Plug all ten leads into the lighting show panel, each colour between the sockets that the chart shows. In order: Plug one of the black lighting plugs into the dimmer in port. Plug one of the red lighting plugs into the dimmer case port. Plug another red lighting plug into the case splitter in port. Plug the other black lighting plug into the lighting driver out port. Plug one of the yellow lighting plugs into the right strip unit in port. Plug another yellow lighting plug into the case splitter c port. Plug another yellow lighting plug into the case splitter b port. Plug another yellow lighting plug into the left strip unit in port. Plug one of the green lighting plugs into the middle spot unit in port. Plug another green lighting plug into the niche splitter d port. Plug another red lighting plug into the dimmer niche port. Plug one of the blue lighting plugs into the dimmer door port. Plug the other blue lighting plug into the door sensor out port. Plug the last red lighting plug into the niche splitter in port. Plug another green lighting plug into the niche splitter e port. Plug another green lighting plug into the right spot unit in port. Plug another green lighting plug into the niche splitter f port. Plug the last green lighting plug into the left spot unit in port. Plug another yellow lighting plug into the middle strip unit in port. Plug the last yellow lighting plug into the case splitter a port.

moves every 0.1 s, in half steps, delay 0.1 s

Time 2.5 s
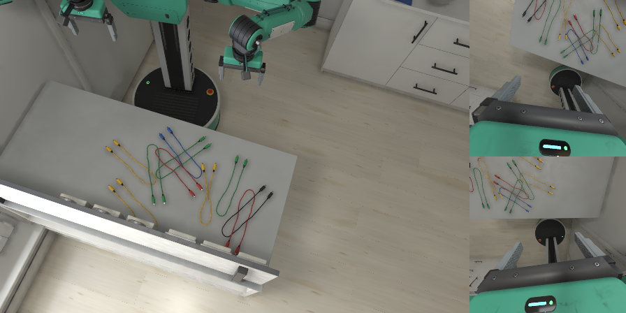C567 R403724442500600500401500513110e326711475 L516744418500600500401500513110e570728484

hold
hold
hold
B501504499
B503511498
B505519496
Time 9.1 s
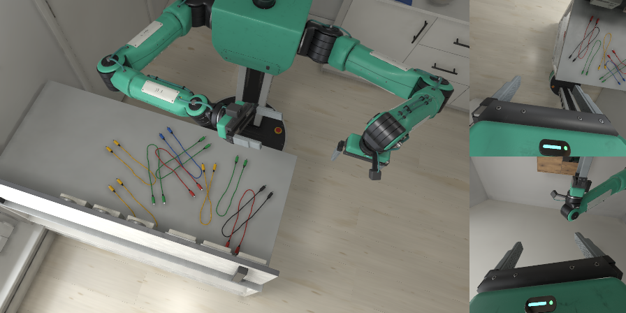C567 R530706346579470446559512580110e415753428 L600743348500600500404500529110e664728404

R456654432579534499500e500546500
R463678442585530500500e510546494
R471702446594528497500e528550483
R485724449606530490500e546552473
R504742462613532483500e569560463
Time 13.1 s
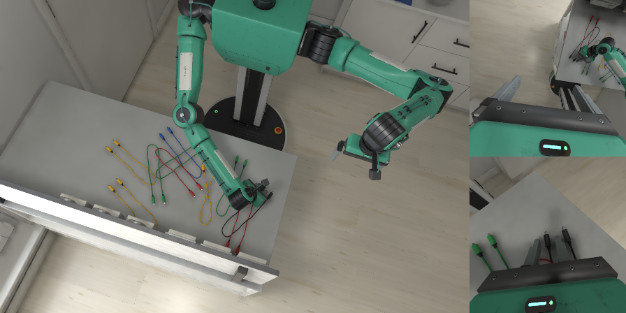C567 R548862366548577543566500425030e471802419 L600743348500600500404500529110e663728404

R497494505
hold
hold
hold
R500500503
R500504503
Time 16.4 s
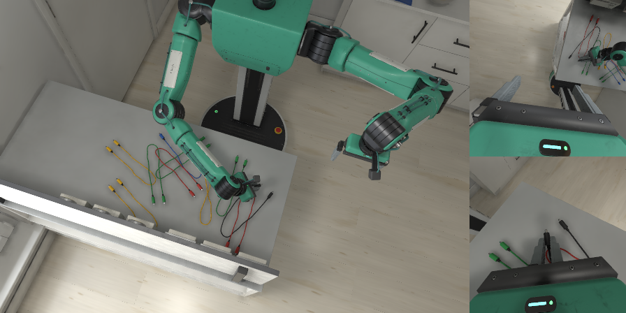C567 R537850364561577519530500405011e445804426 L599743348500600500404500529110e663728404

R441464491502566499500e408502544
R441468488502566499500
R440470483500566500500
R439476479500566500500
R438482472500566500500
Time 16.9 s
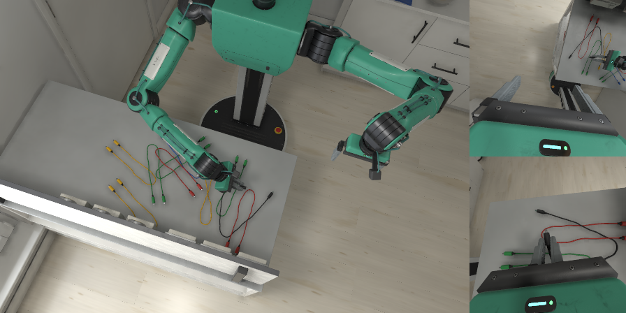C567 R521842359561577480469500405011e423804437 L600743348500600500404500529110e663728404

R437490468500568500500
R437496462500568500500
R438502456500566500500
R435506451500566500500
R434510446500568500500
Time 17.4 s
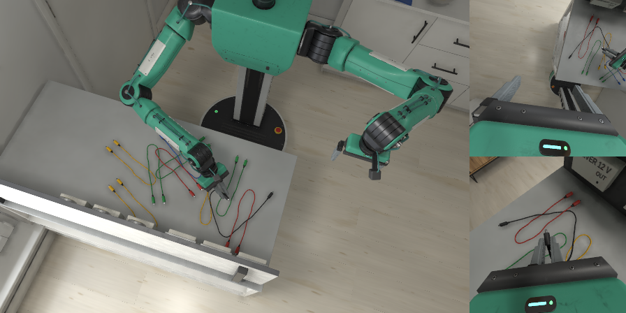C567 R504841347538577448419500441011e419806443 L600743348500600500404500529110e663728404

R433514445500568500500
R433514439498568501500
R435518435498566501500e547514475
R439522428500564500500e556506464
R444524424500560500500e568500456
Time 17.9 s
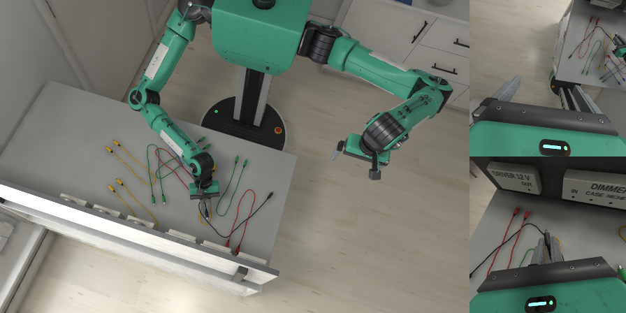C567 R486846329501577436400501499011e429811438 L600743348500600500404500529110e663728404

R458524431501548502500e569496458
R470522441501534502500e563490460
R482516455498522501500e550488466
R488510468498514501500
R494506484500506500500
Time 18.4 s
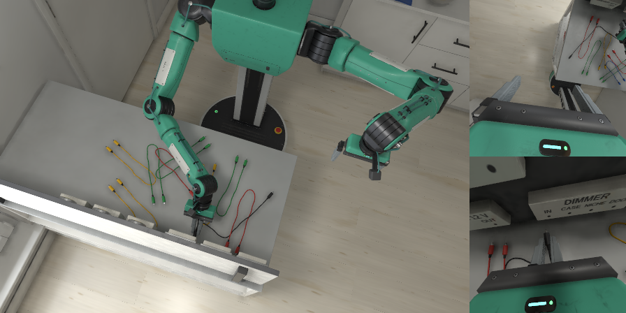C567 R479852314482576438404500528011e443809430 L600743348500600500404500529110e663728404

hold
hold
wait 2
R487494501
R478490496
R479492489
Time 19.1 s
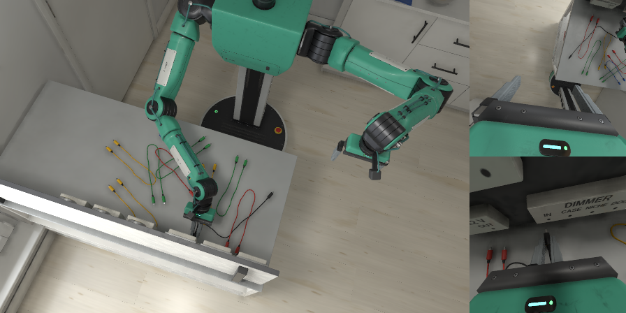C567 R477851313481577438404500529011e442808429 L600743348500600500404500529110e663728404

R488496486
R495496486
R495496488
R494496490
R494498490
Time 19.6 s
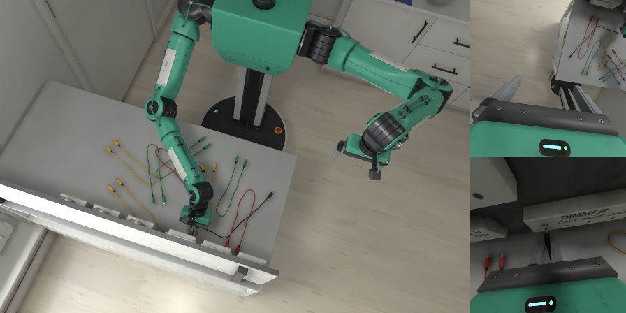C567 R475851309482577439404500529011e445806427 L600743348500600500404500529110e663728404

R494498487
R494498487
R492498488
R494498490
R493498492
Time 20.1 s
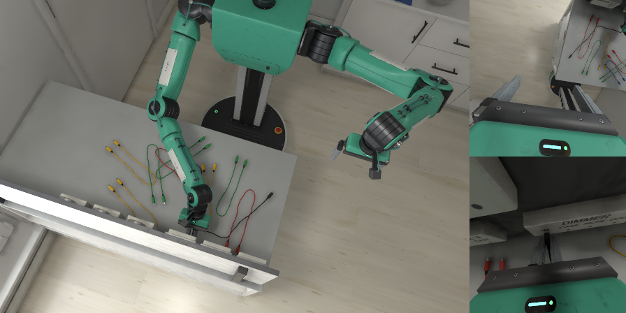C567 R474851307482577439404500529011e446805426 L600743348500600500404500529110e663728404

hold
hold
hold
R496498498498500501500 L482514495497500500497e496496498
R498498504500500500515 L468532488494500502491e496494498
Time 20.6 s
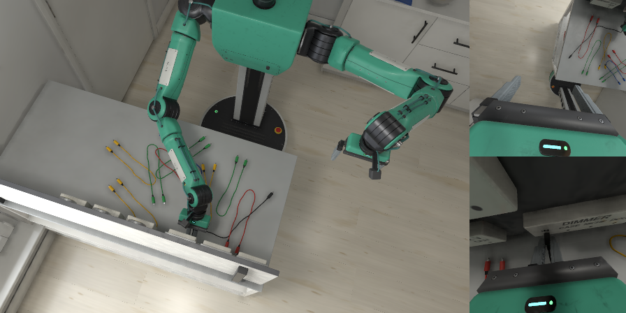C567 R474851307482578440404500529011e447805426 L598744347500600499404500529109e663728403

R497498505 L454546484490500504500e492502491
R499498508500500500504 L445556480487500503493e485506483
R506494524 L436566476486500505500
R511488543 L432572474486498505493
R516484563 L427578474483498505500
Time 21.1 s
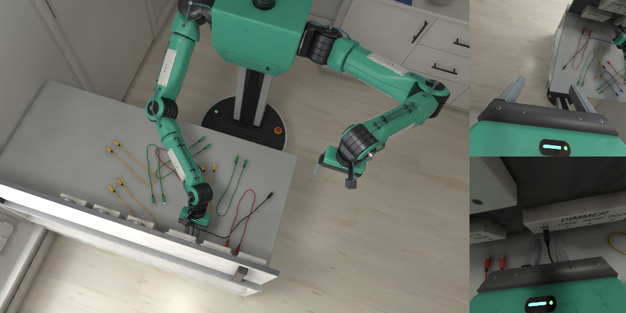C567 R476850312482578440404500529027e443807428 L584761340496599488404500529087e660730399

R518482575500498500503e460520533 L425576473483500505493
R513474587500498497500e451518538 L427576471484500506500
R505468597502498496500e445516543 L428576470484500506494
R494460599505496496500 L428576470483500505500
R483456595505496496500 L427576471483498505493
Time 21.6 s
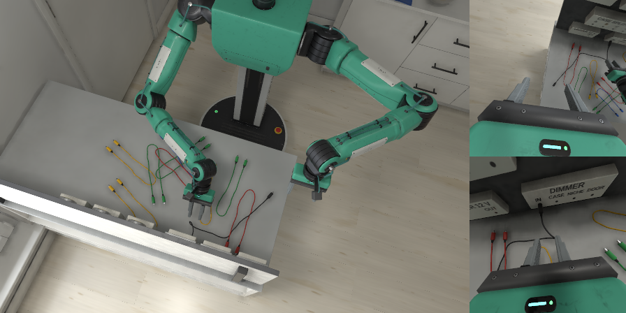C567 R478843335485579440404501527030e429812440 L564782332492596474404500529074e651735391

R472452592505494493500 L425578470483498505500e449520463
R465452587506494492500 L427576468483500505493
R457446581506494492500 L428576470483500505500
R454444581506492492500e433476551 L428578470484500506493
R452444582506492492500 L430578469484500506500
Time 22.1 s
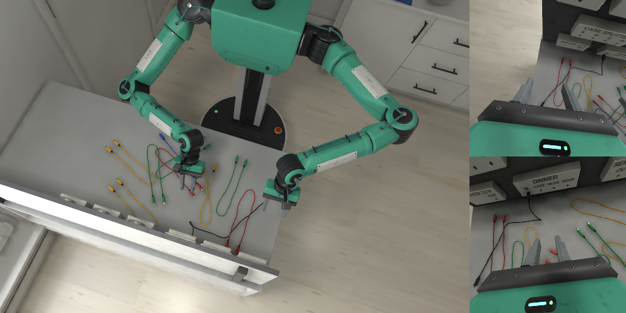C567 R470831355492581442403506522030e415811451 L546802324489591461404500528053e640740383

R452444579508492493500 L430574469481498506493
R452446579509492492500 L428576470481498506500e428540470
R452446579506492492500 L430576469483500505494
R452444582506492492500 L430578469483500505500
R454444581508490493500 L434578470483500505494
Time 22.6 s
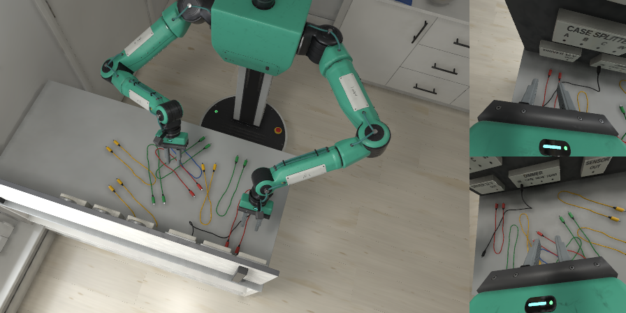C567 R456815379503585447402513514030e395802471 L525825315485583447404500528040e619754374

R454444578509490492500 L438580472484500503500e427556487
R454444578509492492500 L445580474486500505500e428558491
R454444581506492492500 L459572480490498504500e441552496
R454442581506490492500 L477564489493498504500e457548500
R454442581508490493500 L490552495e476538503
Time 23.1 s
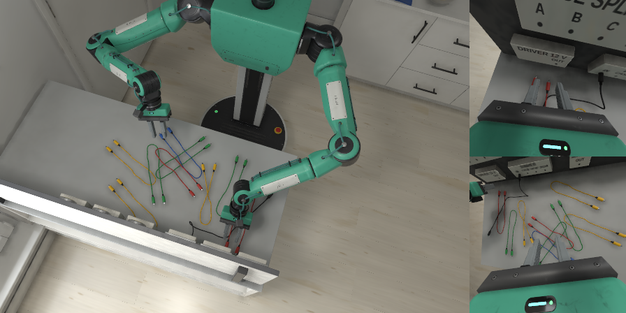C567 R443800400513587453402519507030e382789492 L512846309483577439404500527034e603767372

R455442579508490493500 L499538498497500500497
R458444577508492493500 L503520500499500498497
R458446574508492493500
R463454564508492493500
R470460553506494495500
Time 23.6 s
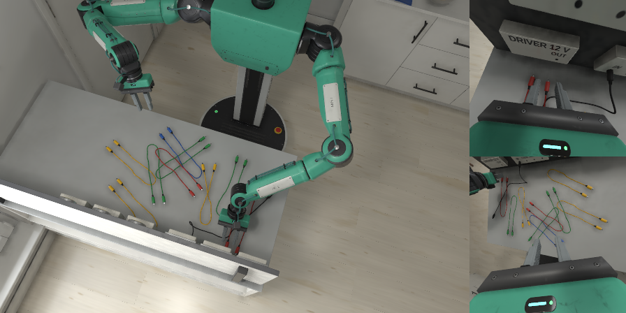C567 R431787419522589460403524501030e376771516 L511851309483577438404501527031e601771372

R478468541505494496500
R485478529
R493488517502498499500
hold
hold
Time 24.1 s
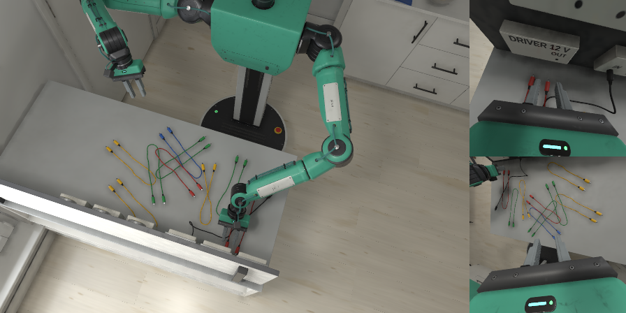C567 R427782426525590463403526498030e377761526 L511851309483577438404501527031e601771372

hold
hold
hold
R505500503 L505496503
R507500502
hold
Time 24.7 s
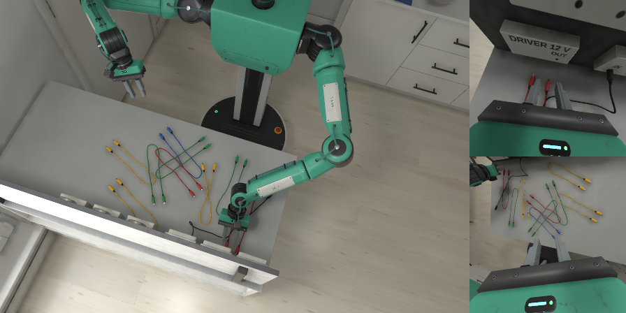C567 R427782426525590463403526498030e377761526 L512851309483577438404501527031e602771372

hold
hold
L500510503
L495524504500502503500
L495534504
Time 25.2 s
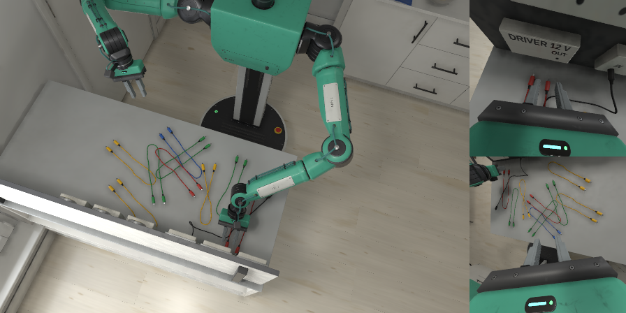C567 R427782425525590463403526498030e377762526 L511854309482577438404500528031e601772373

L498536501
L500532503
L501522502
L503510500
L503502503
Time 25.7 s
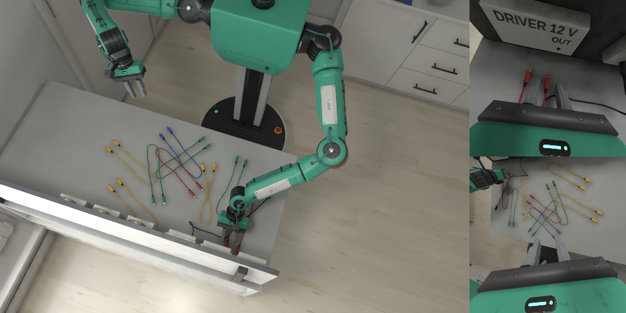C567 R427782425525590463403526498030e377762526 L510862309482577438404500528031e599778373

hold
hold
hold
L503502500
L503506500499500498500e490502501
L503508500e486500499
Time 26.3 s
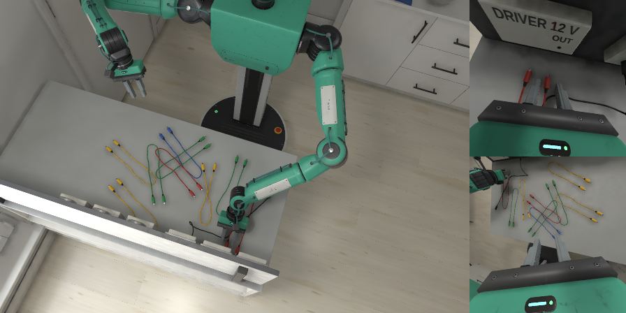C567 R428782425525590463403526498030e377762526 L510863309482577438404500528031e599778373

R503498503 L501506502
L503508503
L503508503
L503508500
L503506500
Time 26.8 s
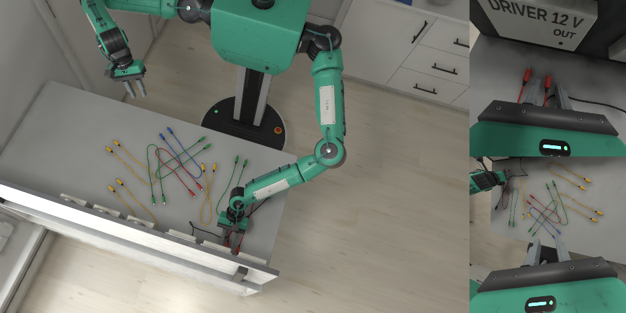C567 R428782426525590463403526498030e377762526 L510865309482576438404500528031e598779374

L501506502
L501498502
hold
hold
hold
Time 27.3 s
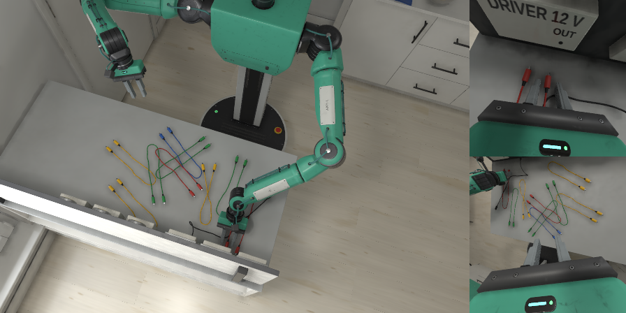C567 R427782425525590463403526498030e377762526 L510865309482576438404500528031e598779374

hold
hold
hold
L502498496
L501498492
L500500494
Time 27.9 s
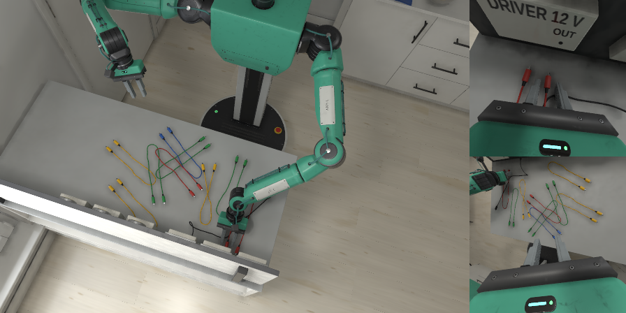C567 R428782426525590463403526498030e377762526 L510865309482576438404500528031e597779374

L503502497
hold
L503502500501500502469
hold
L503502500500500500500
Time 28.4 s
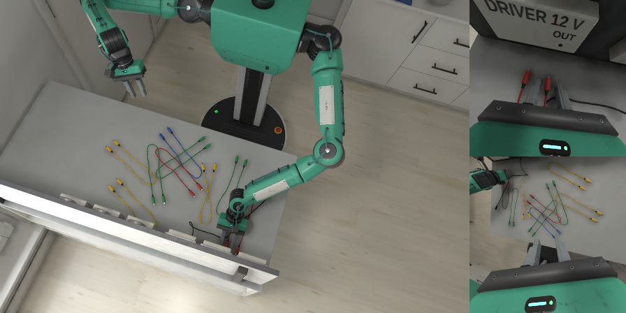C567 R428782426525590463403526498030e377762526 L510865308481577439404499528020e597779374

hold
hold
hold
hold
hold
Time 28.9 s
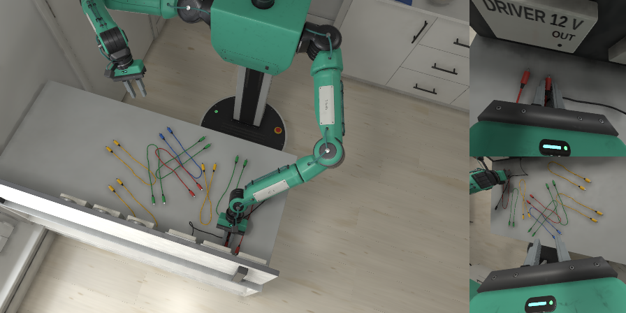C567 R427782426525590463403526498030e377762526 L510865308481577438404499529011e597779374

L504482502
L504460505500500500500
L498438515e516464494
L490430531e509456492
L477426544
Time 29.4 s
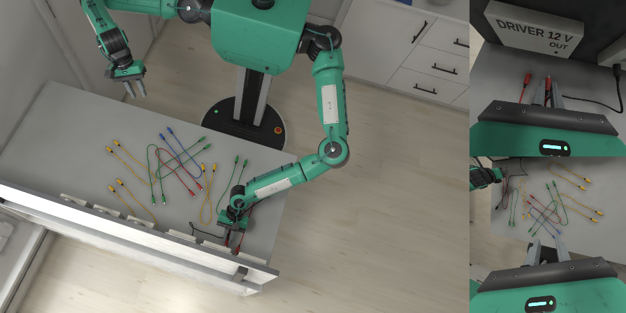C567 R428782425525590463403526498030e377762526 L509854311481576438404499529011e600772372

L464432553500502500500
L443448556
L424464553e436488497
L412480548e418494500
L407488542499500498500
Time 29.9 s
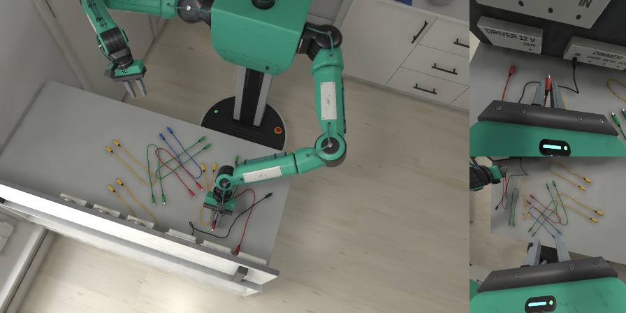C567 R428782425525590463403526498030e377762526 L492842325481576439404499529011e590767372

L407498537
L408506528
L425524502e415522522
L442538474
L463540455
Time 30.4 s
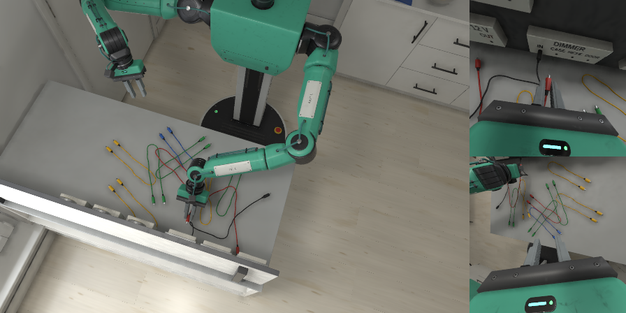C567 R427782426525590463403526498030e377762525 L469847327482577438404500529011e567773376

L480536453
L491524460
L496514471
L500504484
hold
